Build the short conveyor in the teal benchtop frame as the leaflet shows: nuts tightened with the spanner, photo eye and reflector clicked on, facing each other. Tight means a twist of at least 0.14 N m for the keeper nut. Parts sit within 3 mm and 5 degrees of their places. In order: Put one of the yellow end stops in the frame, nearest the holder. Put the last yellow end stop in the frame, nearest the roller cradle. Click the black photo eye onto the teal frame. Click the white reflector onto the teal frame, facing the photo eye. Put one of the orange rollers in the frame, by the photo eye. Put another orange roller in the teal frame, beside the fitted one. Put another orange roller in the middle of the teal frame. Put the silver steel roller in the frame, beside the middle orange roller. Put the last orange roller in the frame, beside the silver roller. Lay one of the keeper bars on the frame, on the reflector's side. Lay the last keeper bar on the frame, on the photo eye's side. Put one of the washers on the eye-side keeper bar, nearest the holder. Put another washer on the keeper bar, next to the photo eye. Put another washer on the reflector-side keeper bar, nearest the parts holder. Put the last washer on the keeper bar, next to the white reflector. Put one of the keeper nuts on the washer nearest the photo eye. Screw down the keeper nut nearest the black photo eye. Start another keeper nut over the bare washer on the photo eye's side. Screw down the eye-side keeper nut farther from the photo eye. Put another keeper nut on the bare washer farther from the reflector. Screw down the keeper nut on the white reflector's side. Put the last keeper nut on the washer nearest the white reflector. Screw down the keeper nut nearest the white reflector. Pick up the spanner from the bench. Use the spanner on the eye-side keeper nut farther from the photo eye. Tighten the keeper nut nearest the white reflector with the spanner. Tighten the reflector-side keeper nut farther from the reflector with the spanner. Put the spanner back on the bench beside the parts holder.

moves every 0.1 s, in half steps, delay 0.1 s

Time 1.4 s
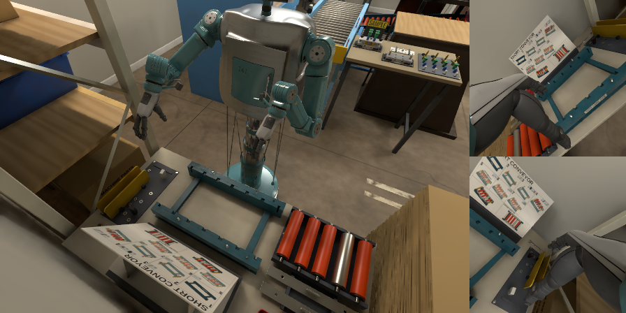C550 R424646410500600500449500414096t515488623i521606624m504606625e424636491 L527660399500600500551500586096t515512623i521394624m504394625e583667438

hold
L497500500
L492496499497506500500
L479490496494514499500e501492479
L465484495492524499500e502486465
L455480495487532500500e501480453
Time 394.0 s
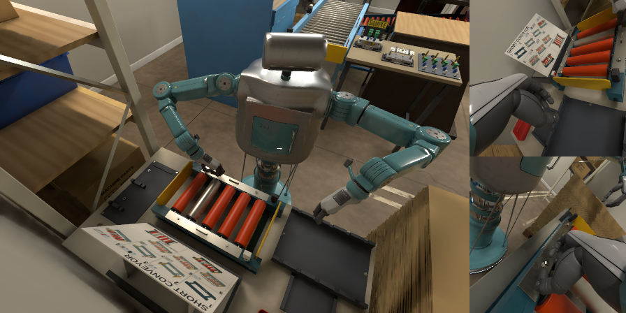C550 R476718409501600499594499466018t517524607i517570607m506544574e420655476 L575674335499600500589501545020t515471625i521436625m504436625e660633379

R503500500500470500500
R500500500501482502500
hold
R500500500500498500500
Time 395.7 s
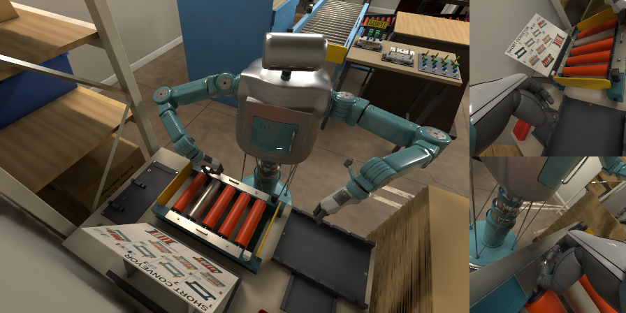C550 R476718409501600499599499486004t517532607i518558608m506543574e421658472 L575674335499600500589501545020t515471625i521436625m504436625e660633379

Rt501507496i502493495m500500499
Rt502515491i503485490m500500497
Rt503521486i504479485
Ri504479485m500500497
Rt503522486i505478485m500500497
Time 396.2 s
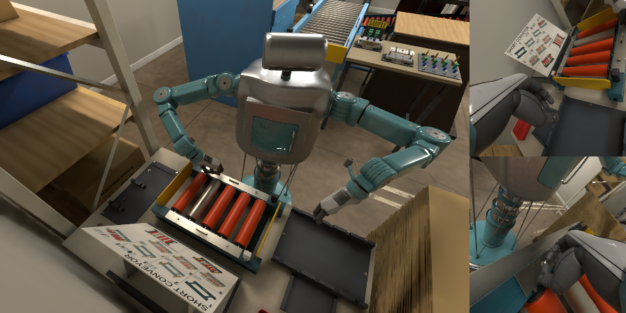C550 R476718408501600499599499486002t518534606i519557608m506544572e421658471 L575674335499600500589501545020t515471625i521436625m504436625e660633379

Rm500500497
Ri505478484m500500497
hold
Rt503522485m500500497
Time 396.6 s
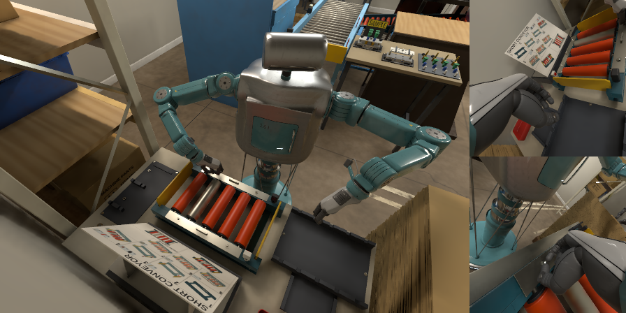C550 R476718408501600499599499486001t518534607i518557609m506544568e421658471 L575674335499600500589501545020t515471625i521436625m504436625e660633379

hold
Rm500500497
hold
R500500500
Rm500501498
hold
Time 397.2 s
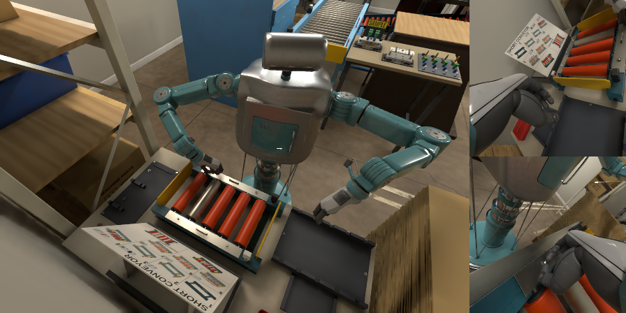C550 R476718408501600499599499486002t518534607i518557609m506544563e421658471 L575674335499600500589501545020t515471625i521436625m504436625e660633379

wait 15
R500500500500502500500
R500500500500506500500
R500500500500508500500
R500500500500508500500
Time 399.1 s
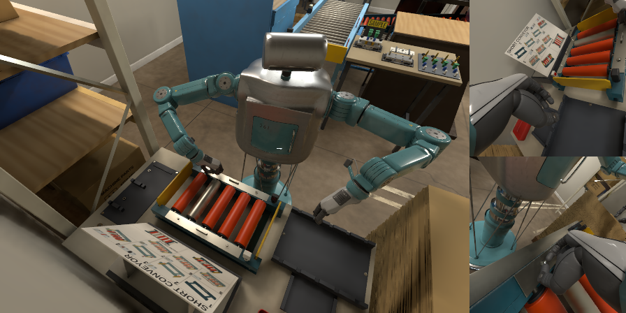C550 R476718408501600499599499484002t518534607i518557609m506545562e420658472 L575674335499600500589501545020t515471625i521436625m504436625e660633379

R500500500500508500500
R500500500500508500500
R500500500500508500500
R500500500500508500500
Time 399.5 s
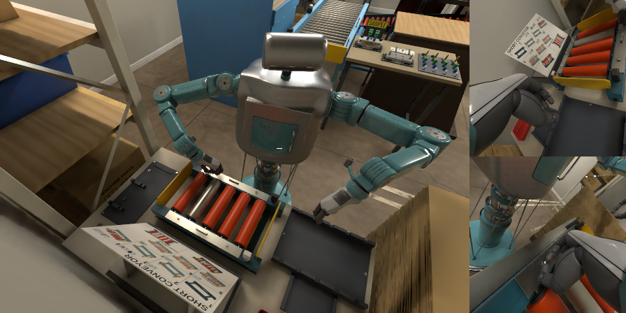C550 R476718408501600499598499478002t518534607i518557609m506545562e420657473 L575674335499600500589501545020t515471625i521436625m504436625e660633379

R500500500500510500500
R498500501500510500500
R500500500500508500500
R500500500500508500500
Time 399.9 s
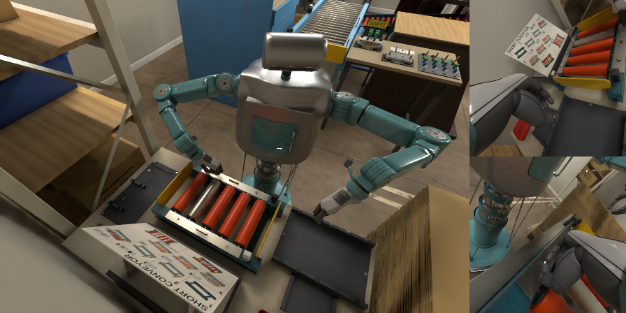C550 R476718408501600499596499472002t518534607i518557609m506545562e420656474 L575674335499600500589501545020t515471625i521436625m504436625e660633379

R500500500500508500500
R500500500500508500500
R500500500500508500500
R500500500500508500500
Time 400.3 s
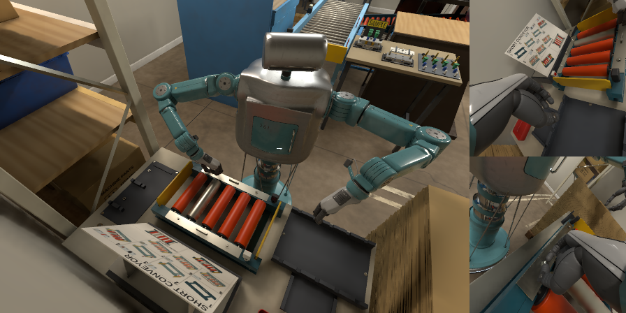C550 R476718408501600499594499467002t518534607i518557609m506545562e420655475 L575674335499600500589501545020t515471625i521436625m504436625e660633379

R500500500500500500500
hold
hold
hold
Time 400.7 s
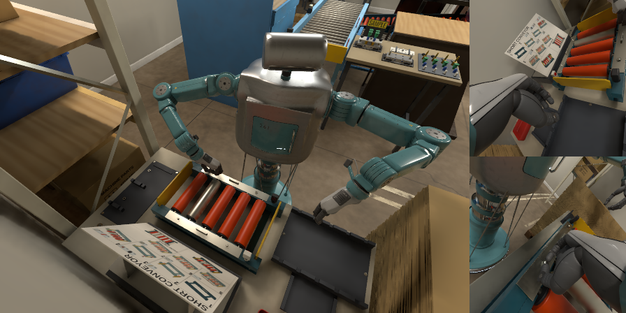C550 R476718408501600499594499467002t518534607i518557609m506545562e420655476 L575674335499600500589501545020t515471625i521436625m504436625e660633379

hold
Rt503522486i505479484
Rt501511494i502489494
Rt500499500i500499500
Ri500501500
Rt500498500i500502500
Rt500497500i500503500
Rt500496501i499504500
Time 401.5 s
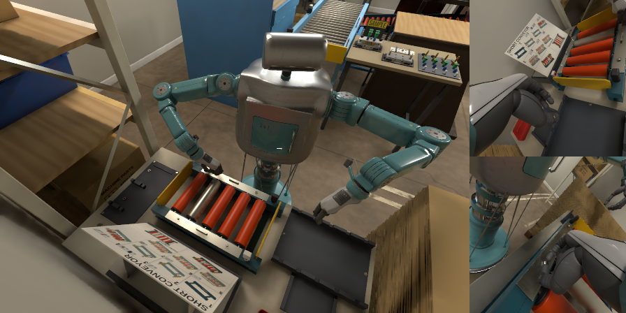C550 R476718408501600499594499467004t518532607i518558609m506545562e420655476 L575674335499600500589501545020t515471625i521436625m504436625e660633379

Rt500492501i499510499m500499505
Rt499492500i499510499m500498507
Rt499496499m500499509
Rm500500506
